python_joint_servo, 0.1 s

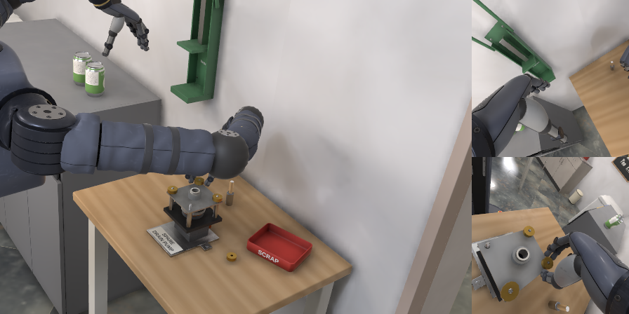R joints 83 29 -98 70 126 -72 -87, 542 -97 133, 0 -1 -100, -48 88 0, 27, tips 15 26 124, 24 67 125, 7 68 126, -10 42 60, -22 41 54. L joints 100 51 -70 122 76 -98 67, 479 181 403, 0 0 -100, -100 0 0, 96, tips 15 12 123, 21 -106 124, 4 -106 125, -13 -107 122, -28 -104 102. Torso joints 788. Camera -302 -1082 958, 61 62 -50, 76 -64 12
right.servo_j([1.443, 0.500, -1.705, 1.215, 2.192, -1.265, -1.521])
right.gripper.move(0.027)
right.move_thumb(0.015, 0.026, 0.124)
right.move_index(0.024, 0.067, 0.125)
right.move_middle(0.007, 0.068, 0.126)
right.move_ring(-0.010, 0.042, 0.060)
right.move_little(-0.022, 0.041, 0.054)
left.servo_j([1.753, 0.899, -1.215, 2.133, 1.323, -1.706, 1.168])
left.gripper.move(0.096)
left.move_thumb(0.015, 0.012, 0.123)
left.move_index(0.021, -0.106, 0.124)
left.move_middle(0.004, -0.106, 0.125)
left.move_ring(-0.013, -0.107, 0.122)
left.move_little(-0.028, -0.104, 0.102)
torso.move(0.788)

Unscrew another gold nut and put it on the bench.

right.servo_j([1.493, 0.641, -1.784, 1.459, 2.116, -0.912, -1.078])
right.gripper.move(0.028)
right.move_thumb(0.015, 0.025, 0.124)
right.move_index(0.024, 0.068, 0.125)
right.move_ring(-0.011, 0.042, 0.063)
right.move_little(-0.021, 0.040, 0.056)
left.servo_j([1.759, 0.897, -1.212, 2.128, 1.329, -1.711, 1.164])
torso.move(0.785)
